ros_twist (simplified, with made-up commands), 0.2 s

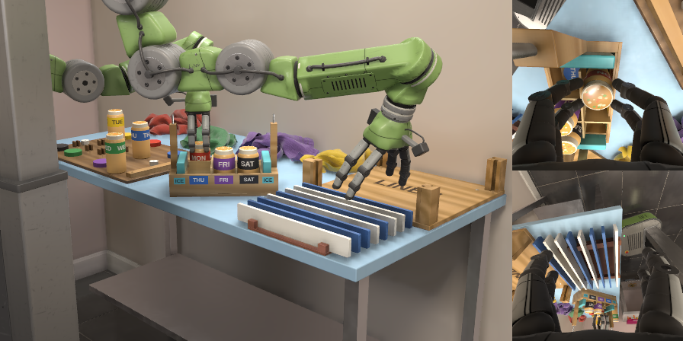R 289 -607 156, 11 33 -94, -95 31 0, 126, tips 18 -74 147, 18 74 147, -18 74 147, -18 -74 147. L 477 -21 113, 0 -1 -100, 80 60 -1, 42, tips 18 29 147, 18 -29 146, -18 -29 147, -18 29 146. Base. Camera -864 -1131 532, 79 55 -27, 57 -82 0

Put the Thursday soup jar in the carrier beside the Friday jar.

right_twist: {linear: {x: 0.000, y: 0.000, z: 0.000}, angular: {x: 0.00, y: 0.00, z: 0.00}}
right_gripper: {position: 0.126}
right_thumb: {thumb_x: 0.000, thumb_y: 0.000, thumb_z: 0.000}
right_index: {index_x: 0.000, index_y: 0.000, index_z: 0.000}
right_middle: {middle_x: 0.000, middle_y: 0.000, middle_z: 0.000}
right_ring: {ring_x: 0.000, ring_y: 0.000, ring_z: 0.000}
left_twist: {linear: {x: 0.000, y: 0.000, z: 0.041}, angular: {x: 0.00, y: 0.00, z: 0.00}}
left_gripper: {position: 0.041}
left_thumb: {thumb_x: 0.000, thumb_y: 0.000, thumb_z: 0.000}
left_index: {index_x: 0.000, index_y: 0.000, index_z: 0.000}
left_middle: {middle_x: 0.000, middle_y: 0.000, middle_z: 0.000}
left_ring: {ring_x: 0.000, ring_y: 0.000, ring_z: 0.000}
cmd_vel: {linear: {x: 0.000, y: 0.000}, angular: {z: 0.00}}
